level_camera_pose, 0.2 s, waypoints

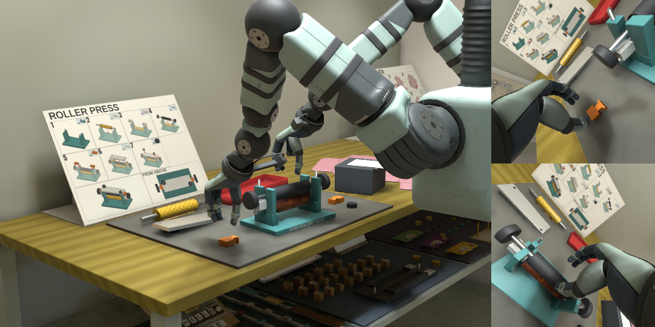R 94 354 1539, 0 100 0, -67 0 75, 42, tips 13 12 105, 20 67 105, 6 67 106, -8 34 55. L -50 424 1380, 1 100 -1, 72 -1 -69, 36, tips 13 -15 104, 20 -64 105, 6 -63 105, -8 -34 56. Base. Camera 493, 0 22 98, 100 2 0
R523588635500600500433500575042t500500500i500500500m500500500r500500500 L487606595501600499572499431036t500500500i500500500m500500500r500500500 B500500500

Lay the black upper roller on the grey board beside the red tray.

R523593635500600500433500574043 L487606595500600499572499430036t500499500i500501500m500501500
